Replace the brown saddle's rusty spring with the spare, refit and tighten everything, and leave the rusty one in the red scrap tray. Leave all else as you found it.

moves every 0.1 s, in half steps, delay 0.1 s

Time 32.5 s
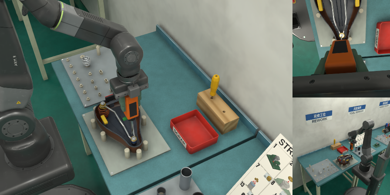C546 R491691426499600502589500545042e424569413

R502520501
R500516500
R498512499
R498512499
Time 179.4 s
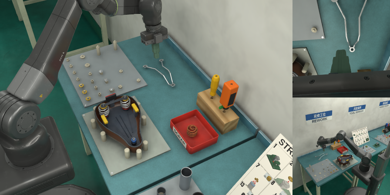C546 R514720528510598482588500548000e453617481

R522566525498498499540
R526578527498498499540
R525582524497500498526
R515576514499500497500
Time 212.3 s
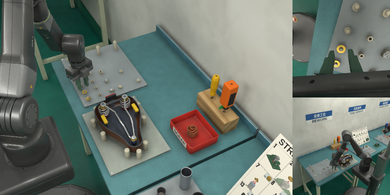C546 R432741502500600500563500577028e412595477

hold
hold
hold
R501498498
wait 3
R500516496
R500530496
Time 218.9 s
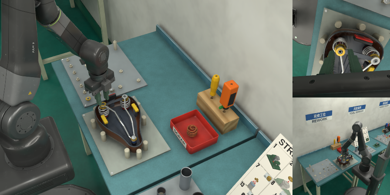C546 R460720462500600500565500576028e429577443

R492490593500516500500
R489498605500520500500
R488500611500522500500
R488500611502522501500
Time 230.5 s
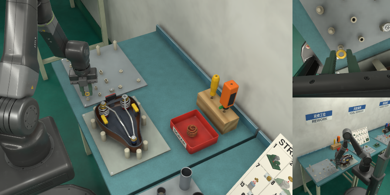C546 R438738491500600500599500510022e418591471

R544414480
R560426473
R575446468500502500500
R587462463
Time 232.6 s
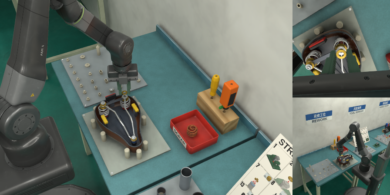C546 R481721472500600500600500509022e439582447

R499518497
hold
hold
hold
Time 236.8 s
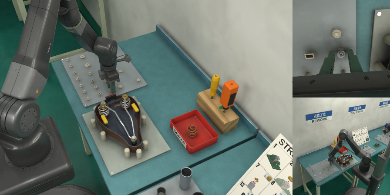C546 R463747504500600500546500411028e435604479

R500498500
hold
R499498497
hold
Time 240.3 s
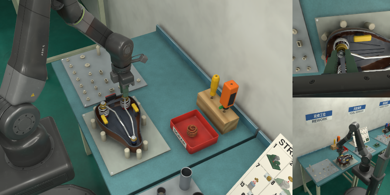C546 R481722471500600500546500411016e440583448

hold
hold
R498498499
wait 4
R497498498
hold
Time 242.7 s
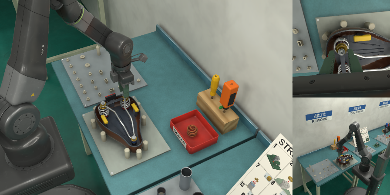C546 R481719471500600500547500412028e439582446

R571462465509472489500
R592486459511462486500
R601498455512458484500
R599498454515458483500
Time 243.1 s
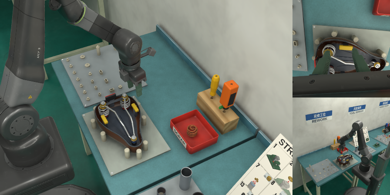C546 R495711465507600507563501423058e441579437

R598498456516458484500
R596498455517458487500
R596498455516458489500
R595496456518458490500
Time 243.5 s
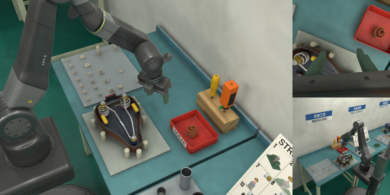C546 R517711455513597522584501446066e452582430

R594496458519458491500
R593496457518458492500
R591496456520458493500
R591496456521458496500
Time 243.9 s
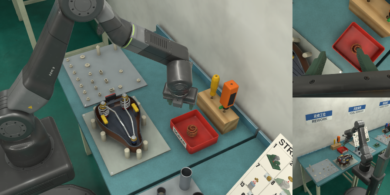C546 R538711446510592539597501475066e468589421

R593498460520458498500
R593498469522460499500
R596500487523464500500
R598502507522468502500
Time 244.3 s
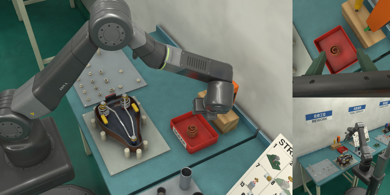C546 R558711437496584554600501506066e486604412

R594506530520474502500
R585508545520482502500
R564506545515488502500
R542504534511494502500
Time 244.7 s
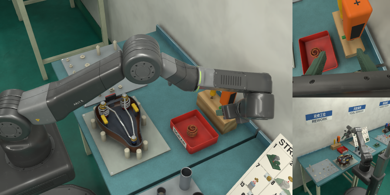C546 R579712442482575564597501526066e503631411

R520498521
hold
hold
hold
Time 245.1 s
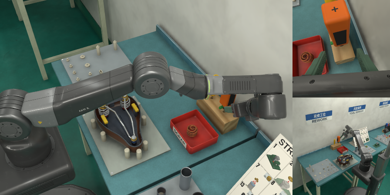C546 R585713446480572567596500529066e507642412

hold
hold
R496498502
hold
hold
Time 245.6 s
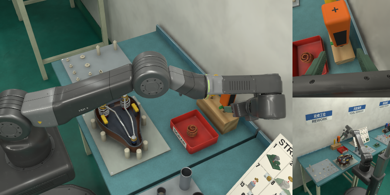C546 R585713446480572567596500528066e507642412

hold
R491512516500498500500
R484530530500496500500
R478548545500494500500
R477554551500494500500
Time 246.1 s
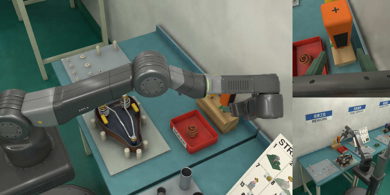C546 R584716450479572567595500530066e507643414

R485544545498496499500
R498528531498496499500
R509510519
R514504511
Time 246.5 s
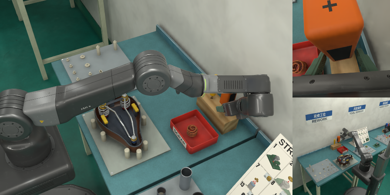C546 R581726459477572565594500534066e507648419

R511498504
hold
hold
hold
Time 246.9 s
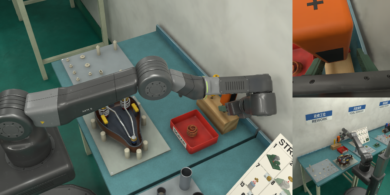C546 R584726460476572565594500534066e508653420

R495484492
R492470482498500499500
R493450473489498496500
R496442472477496491500
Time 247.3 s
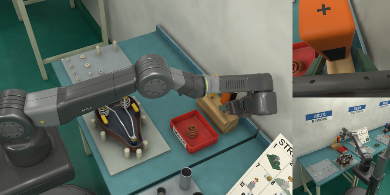C546 R583723458477572565594500534066e508649419

R496448484469496489500
R496464495468494488500
R496476502466494487500
R495482504466494487500
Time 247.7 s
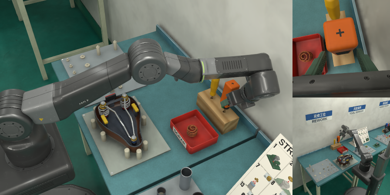C546 R583713454481585549593500537066e504638423

R492488509467494485500
R493494512465494484500
R493500517465494484500
R492506518467494485500
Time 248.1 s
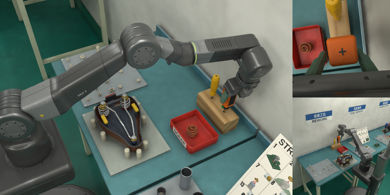C546 R582711456489596525591500541066e499631431

R492506514473494486500
R492504509481496489500
R494502506490498494500
hold
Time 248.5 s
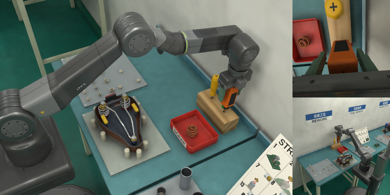C546 R581712459498600505590500544066e494627439

hold
R497500501500500500460
R497500501500500500460
R497498501500500500460
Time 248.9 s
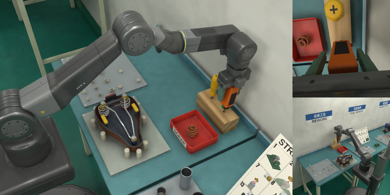C546 R581713459499600503589500545066e494627440

R498498499
R498498499500500500460
R498498499500500500490
R498498499500500500490
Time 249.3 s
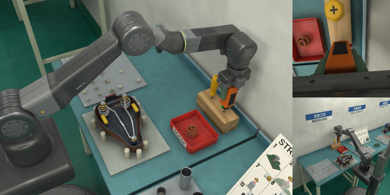C546 R581713459498600503589500545042e494628440

R498498499500500500490
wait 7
R497500498
R498500496
hold
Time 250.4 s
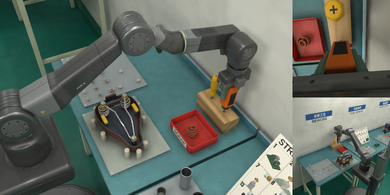C546 R581713459498600503589500545042e494628440

hold
R497490501497500498500
R496478502493500496500
R497462501
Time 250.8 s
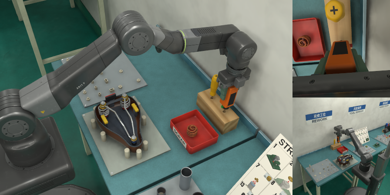C546 R581712459499600502589500545042e494627440

R498450499
R498424496
R497402498
R488388500
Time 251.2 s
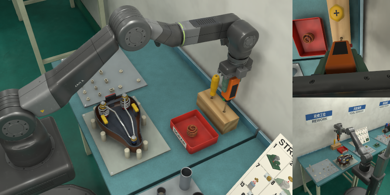C546 R581699459499600501589500545042e492623440

R475394504
R445414507
R416442509
R395468512
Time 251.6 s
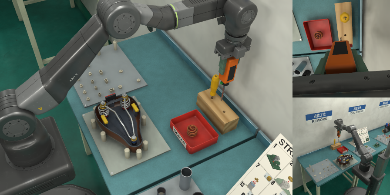C546 R573680460500600500589500545042e485612439

R388486513
R388496513
R388498513
R388496513
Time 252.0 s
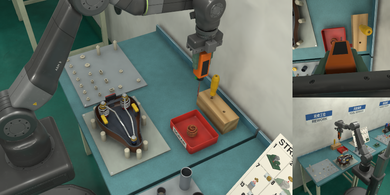C546 R549677463500600500589500545042e466593436

R388496513
R388496513
R388496513
R389496511
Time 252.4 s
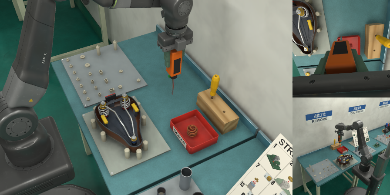C546 R525677466500600500589500545042e449581434

R389498511
R388496513
R388496513
R392496510
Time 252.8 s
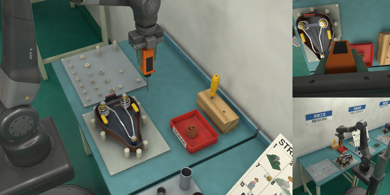C546 R501677469500600500589500545042e433574429

R402496509
R426496507
R451498504
R476498502
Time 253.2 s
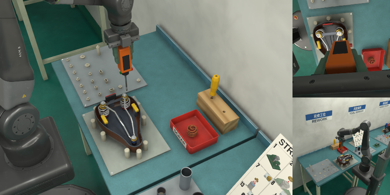C546 R482677471500600500589500545042e421570423

hold
hold
hold
hold
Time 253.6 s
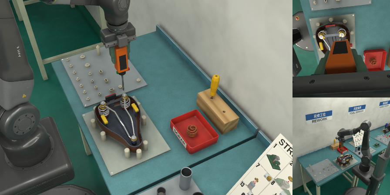C546 R480677471500600500589500545042e419569422

hold
R501498498
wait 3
R500512500
R502526501502500501500
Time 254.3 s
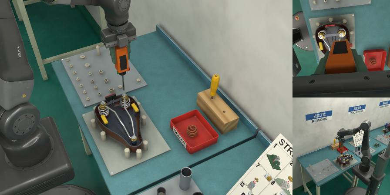C546 R481678471500600500589500545042e419569423

R500526500
R498520499
R498516499
R498514499
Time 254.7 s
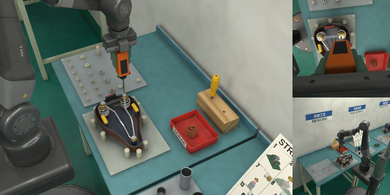C546 R481683472499600501589500545042e422570425

R499516497
hold
hold
hold
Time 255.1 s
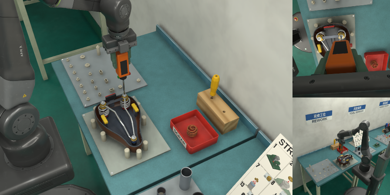C546 R481683472500600501589500545042e422570426

hold
R500514500
R500516500
hold
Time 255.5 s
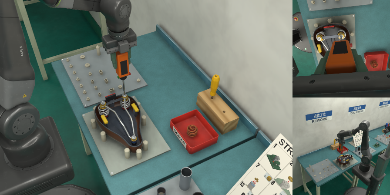C546 R481684472500600501589500545042e422570426

hold
hold
R498516499
hold
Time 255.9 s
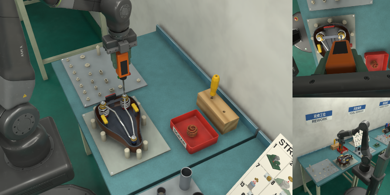C546 R481684472500600501589500545042e422570426

hold
hold
hold
hold
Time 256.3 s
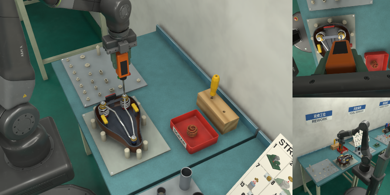C546 R481684472500600501589500545042e422570426

hold
R499514497
hold
R498514499
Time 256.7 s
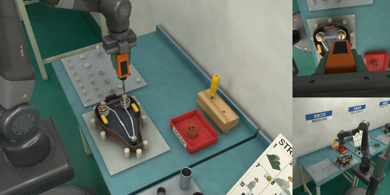C546 R481684472500600501589500545042e422570426

R500514500
hold
hold
hold
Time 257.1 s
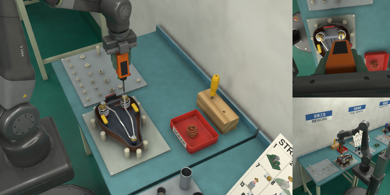C546 R481685472500600501589500545042e423571426

hold
R498514499
hold
hold
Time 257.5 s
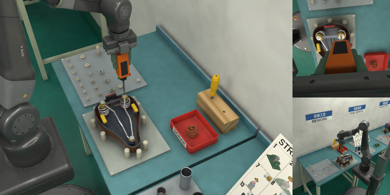C546 R481685472500600501589500546042e423571426

hold
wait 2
R499516497
hold
hold
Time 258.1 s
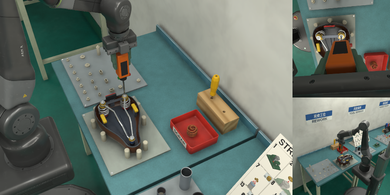C546 R481685472500600501589500546042e422571426

R498508499
R498500499
R498498499500500500500
R498498499500494500500
R498496499500492500500
